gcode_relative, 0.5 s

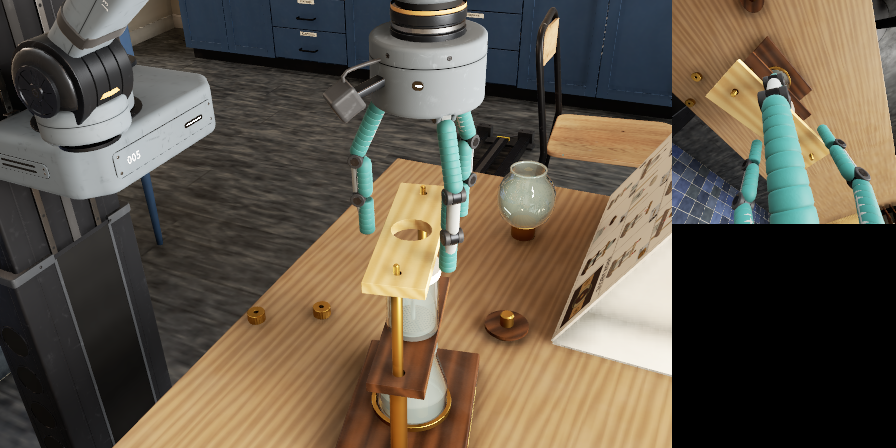R 611 -93 262, 0 -1 -100, 97 23 -1, 101. Camera 835 -647 638, -43 74 -52, 88 48 -6

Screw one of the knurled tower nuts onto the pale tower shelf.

G91 G1 X-1.7 Y0.6 Z14.9
